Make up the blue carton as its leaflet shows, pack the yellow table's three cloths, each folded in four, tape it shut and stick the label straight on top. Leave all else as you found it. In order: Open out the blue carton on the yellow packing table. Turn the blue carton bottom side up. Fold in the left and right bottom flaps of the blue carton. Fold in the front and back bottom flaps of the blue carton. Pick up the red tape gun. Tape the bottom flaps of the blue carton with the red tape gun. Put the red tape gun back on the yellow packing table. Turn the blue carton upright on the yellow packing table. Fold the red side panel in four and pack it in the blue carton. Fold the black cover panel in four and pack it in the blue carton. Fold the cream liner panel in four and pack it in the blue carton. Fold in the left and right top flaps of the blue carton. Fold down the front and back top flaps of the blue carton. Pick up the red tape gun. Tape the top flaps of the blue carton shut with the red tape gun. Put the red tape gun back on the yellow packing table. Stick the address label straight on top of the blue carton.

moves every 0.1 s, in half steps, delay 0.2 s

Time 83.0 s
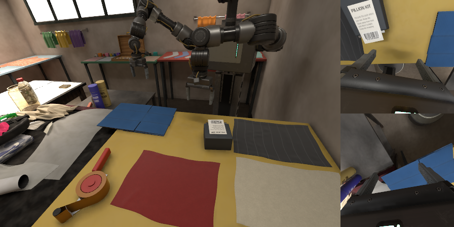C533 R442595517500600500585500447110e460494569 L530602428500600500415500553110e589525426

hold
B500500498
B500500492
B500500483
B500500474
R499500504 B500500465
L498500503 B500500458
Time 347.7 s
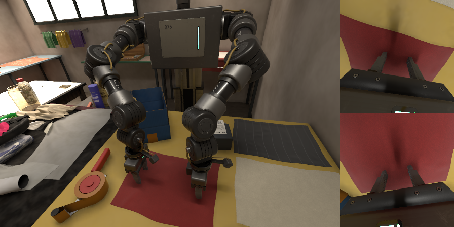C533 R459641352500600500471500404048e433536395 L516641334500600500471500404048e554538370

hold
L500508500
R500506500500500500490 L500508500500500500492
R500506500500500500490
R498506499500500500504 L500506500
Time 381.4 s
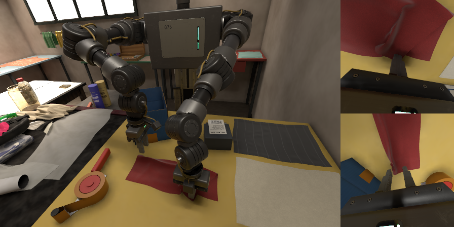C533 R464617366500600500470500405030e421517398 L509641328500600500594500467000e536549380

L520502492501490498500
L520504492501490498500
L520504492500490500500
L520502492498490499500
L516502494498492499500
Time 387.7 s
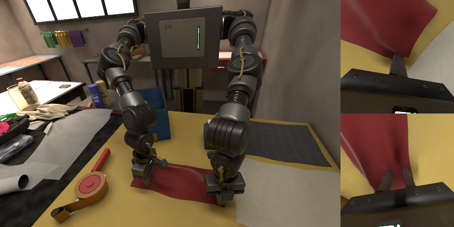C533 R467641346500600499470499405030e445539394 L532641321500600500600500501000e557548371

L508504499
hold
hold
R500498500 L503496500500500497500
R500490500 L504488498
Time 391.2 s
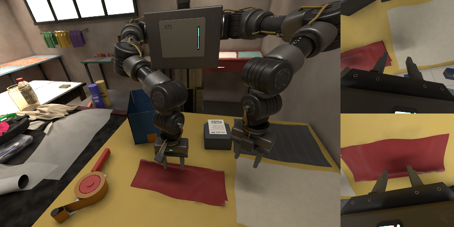C533 R495624347500600501403500526052e462533393 L556610339501600499570499428050e603516368

R500500500
hold
hold
hold
hold
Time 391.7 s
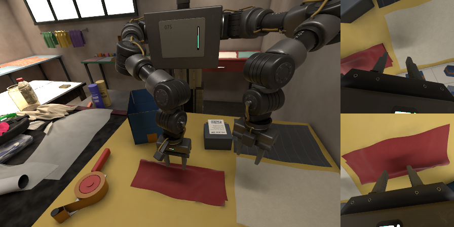C533 R495624347500600501404500529052e462533393 L556609340501600499568499427050e603514368

R502498501 L500500500
L501500498
hold
hold
hold
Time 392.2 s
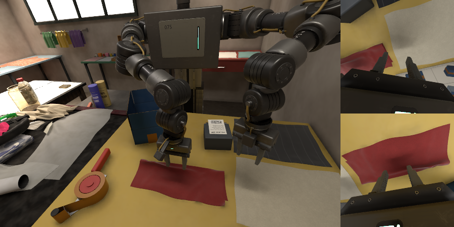C533 R495623347500600501404500529052e463533393 L556609340501600500568499427050e603515368

R502520501
R503542500500498500500
R503554500500496500500
R503552500
R503550500497498500500
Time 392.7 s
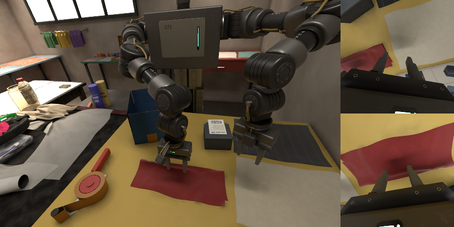C533 R496630347500600501404500528052e466538395 L556609340501600499568499427050e603515368

R503548502497498500500
R500530500
R501510498500498500500
hold
hold
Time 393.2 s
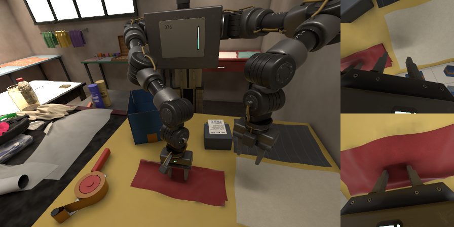C533 R496639347500600500404500526052e471545397 L556609340501600500568499427050e603514368

hold
hold
hold
R497502500
hold
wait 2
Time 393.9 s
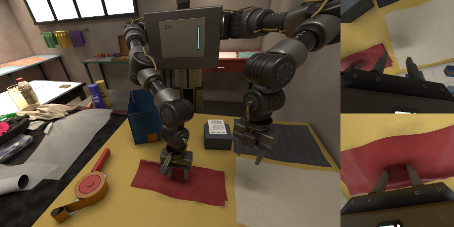C533 R496640347500600500403500526052e471545397 L556609340501600500568499427050e603515368

hold
R500502500
R500506500
R500508500
R500508500
R502506501
R502506501
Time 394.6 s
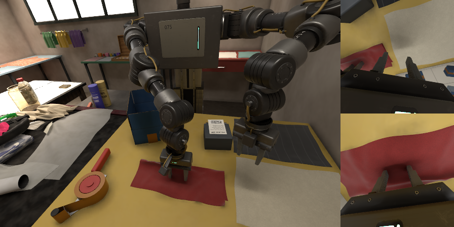C533 R496641347500600500403500526052e472546398 L556609340501600500568499427050e603515368

hold
hold
L500500500
hold
hold
R500506503500500500490
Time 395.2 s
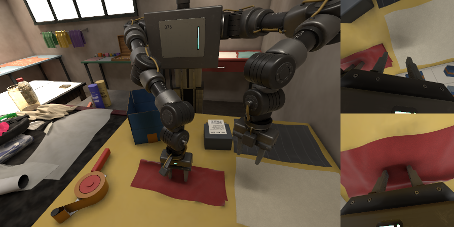C533 R496641347500600500403500526052e473546398 L556609340501600499568499427050e603514368

R500506503500500500490
R500506500500500500490
R500506500
R499506502500500500492
hold
R499506502
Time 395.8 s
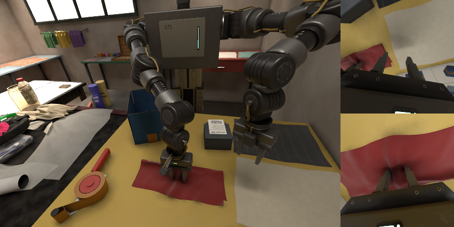C533 R496641347500600500403500526033e473546398 L556609340501600499568499427050e604514368

hold
R499506502503500500490
R499506502503500500490
R500506503500500500503
hold
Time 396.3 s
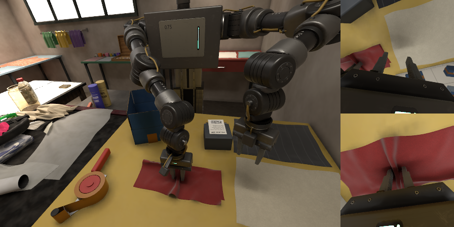C533 R496641347500600500403500526023e474547398 L556609340501600499568499427050e604514368

R499506502500500500490
R499506502500500500490
R499508502500500500490
hold
R499506502
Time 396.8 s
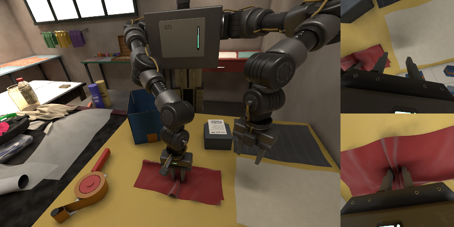C533 R496641347500600499403500526018e473546398 L556609340501600499568499427050e604514368

hold
R499506502502502501492
hold
R500506503500500500500
hold
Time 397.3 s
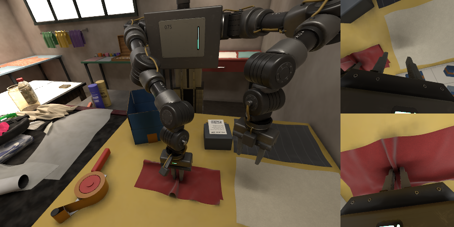C533 R496641347500600500404500526016e474547398 L556609340501600499568499427050e604514368

R499508502
hold
R499506502500500500495
R499506502500500500495
hold
